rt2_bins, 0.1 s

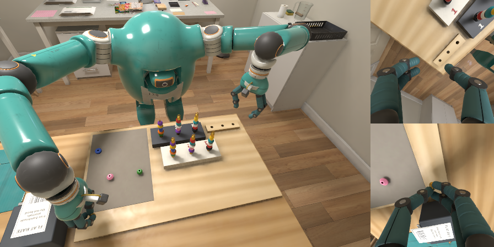R 632 -285 80, 0 0 -100, 97 -24 0, 0, tips 0 -6 145, 12 8 147, -12 3 146. L 419 260 172, 0 1 -100, -82 -58 -1, 50, tips 0 34 145, 12 -33 147, -12 -33 147. Base. Camera 840 -95 622, -65 20 -74, 24 97 5

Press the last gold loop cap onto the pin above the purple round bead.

0 112 142 135 128 128 123 255 128 128 128 128 128 128 128 128 128 128 128 128 128 128 128 155 128 128 128 128 128 128 128 128 128 128 128 128
